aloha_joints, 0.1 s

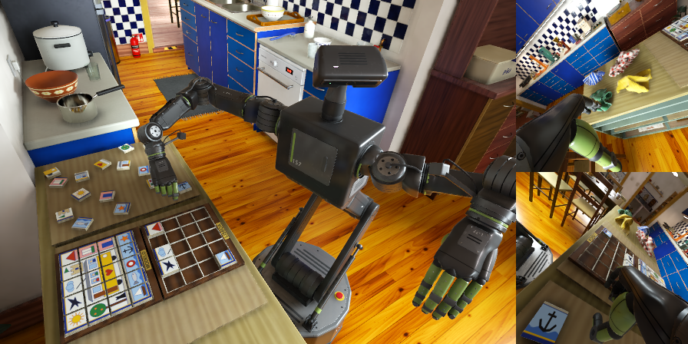R joints 102 83 -110 102 124 -62 -66, 396 -354 57, 1 1 -100, 29 96 1, 33, tips 15 14 109, 16 80 110, 6 44 74, -10 40 66, -22 39 60. L joints 52 108 -15 115 106 -83 19, 326 430 311, 0 0 -100, -100 0 0, 96, tips 15 12 123, 21 -106 124, 4 -106 125, -13 -107 122, -28 -104 102. Torso joints 330. Base. Camera 797 399 813, -59 -52 -62, -68 73 4
[0.902, 1.891, -0.269, 2.005, 1.854, -1.443, 0.334, 1.00, 0.015, 0.012, 0.123, 0.021, -0.106, 0.124, 0.004, -0.106, 0.125, -0.013, -0.107, 0.122, -0.028, -0.104, 0.102, 1.775, 1.448, -1.916, 1.772, 2.161, -1.088, -1.151, 0.34, 0.015, 0.014, 0.109, 0.016, 0.080, 0.110, 0.006, 0.044, 0.074, -0.010, 0.040, 0.066, -0.022, 0.039, 0.060, 0.330, 0.000, 0.000, 0.000]

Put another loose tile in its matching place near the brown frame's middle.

[0.902, 1.891, -0.267, 2.005, 1.854, -1.444, 0.334, 1.00, 0.015, 0.012, 0.123, 0.021, -0.106, 0.124, 0.004, -0.106, 0.125, -0.013, -0.107, 0.122, -0.028, -0.104, 0.102, 1.750, 1.487, -1.887, 1.638, 2.204, -1.195, -1.298, 0.34, 0.015, 0.014, 0.109, 0.016, 0.080, 0.110, 0.006, 0.044, 0.074, -0.010, 0.040, 0.066, -0.021, 0.039, 0.060, 0.330, 0.000, 0.000, 0.000]
